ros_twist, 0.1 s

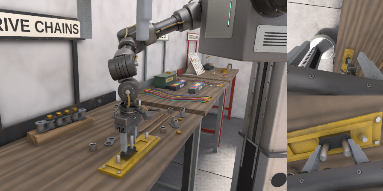R 433 14 60, 0 0 -100, 54 84 0, 58. L 481 380 448, -1 0 -100, 77 -64 0, 110. Base. Camera 470 760 440, -11 -96 -25, -99 11 3

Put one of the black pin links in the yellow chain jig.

right_twist: {linear: {x: 0.009, y: 0.007, z: -0.020}, angular: {x: 0.00, y: 0.00, z: 0.00}}
right_gripper: {position: 0.048}
left_twist: {linear: {x: 0.000, y: 0.000, z: 0.000}, angular: {x: 0.00, y: 0.00, z: 0.00}}
left_gripper: {position: 0.110}
cmd_vel: {linear: {x: 0.000, y: 0.000}, angular: {z: 0.00}}
